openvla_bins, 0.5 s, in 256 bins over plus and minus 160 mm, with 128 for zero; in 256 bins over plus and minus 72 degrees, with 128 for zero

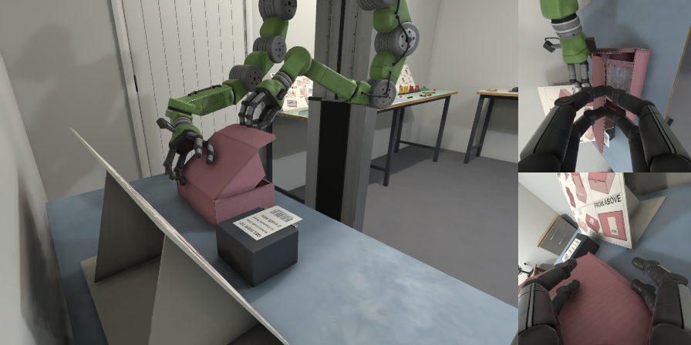R -177 -12 753, 28 72 -64, -77 56 30, 79, tips 18 -48 147, 18 47 147, -18 50 146, -18 -47 146. L -32 -140 840, -60 78 -19, 54 57 62, 0, tips 18 5 146, 18 -5 146, -18 -4 146, -18 5 146. Base. Camera 1169, -2 -93 -36

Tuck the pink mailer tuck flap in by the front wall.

129 129 128 129 124 130 159 128 128 128 128 128 128 128 126 128 128 128 128 123 164 138 121 124 137 0 128 128 128 128 128 128 128 128 128 128 128 128 128 128 128
